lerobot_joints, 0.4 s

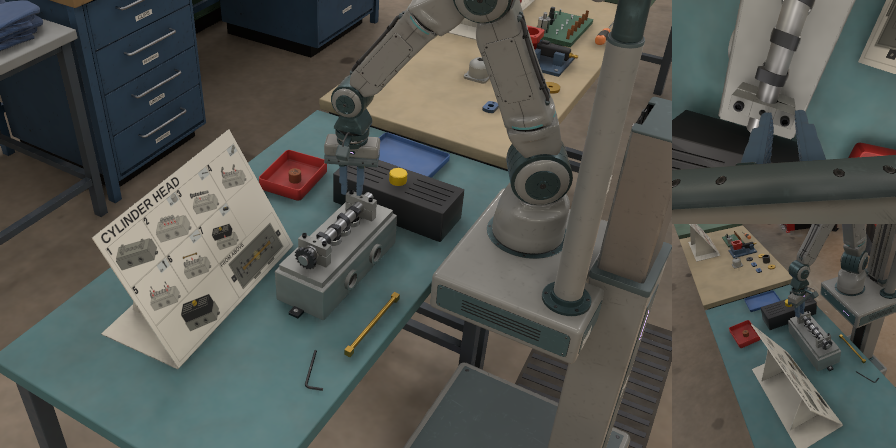R joints -28 16 -15 128 7 37 74, 433 106 157, 0 0 -100, 91 41 0, 22. Torso joints 553. Camera -288 1296 1144, 43 -66 -61, -84 -54 0
{"j1.pos": -28.3, "j2.pos": 15.7, "j3.pos": -14.9, "j4.pos": 127.9, "j5.pos": 7.0, "j6.pos": 36.7, "j7.pos": 74.3, "grip.pos": 20, "t1.pos": 552.9}

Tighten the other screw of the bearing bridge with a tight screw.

{"j1.pos": -17.7, "j2.pos": 15.0, "j3.pos": -2.9, "j4.pos": 127.9, "j5.pos": 1.6, "j6.pos": 36.5, "j7.pos": 24.4, "grip.pos": 20, "t1.pos": 553.0}
